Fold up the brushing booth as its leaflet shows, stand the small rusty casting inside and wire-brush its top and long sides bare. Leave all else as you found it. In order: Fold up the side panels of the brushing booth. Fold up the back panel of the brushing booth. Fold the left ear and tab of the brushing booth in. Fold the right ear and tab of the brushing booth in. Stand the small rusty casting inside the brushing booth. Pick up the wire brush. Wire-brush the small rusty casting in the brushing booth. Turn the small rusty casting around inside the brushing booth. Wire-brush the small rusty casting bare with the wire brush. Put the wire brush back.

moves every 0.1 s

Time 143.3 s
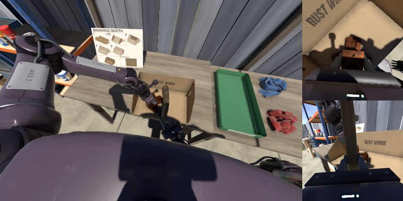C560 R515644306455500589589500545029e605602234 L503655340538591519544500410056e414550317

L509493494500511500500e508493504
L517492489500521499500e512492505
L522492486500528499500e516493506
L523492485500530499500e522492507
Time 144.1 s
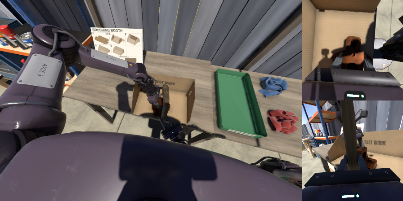C560 R515644306455500589589501545029e605602234 L514654332541591490476500403056e428546321

L500492496500530499500e520495503
L500493497500530499500e523496503
L499493498500530500500e524499503
L498492498500529500500e524500502
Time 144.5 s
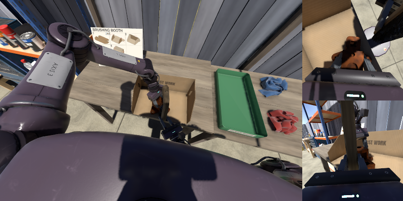C560 R515644306455500589589500545029e605602233 L515654331531591472433500425056e438545322

L497492498500526500500
R500499500 L498493498500521500500
R503501510 L498495499500512500500e514502500
R506503522 L498497499e503507501
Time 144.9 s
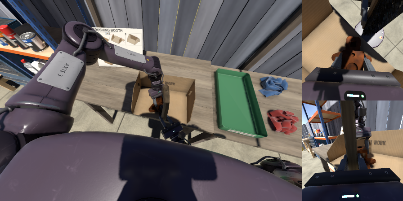C560 R515644308455500590590500545029e605602234 L514654330519591462411500455056e447546322

R508504529 L497499499
R508505531 L497500499
R504503523
R500501514
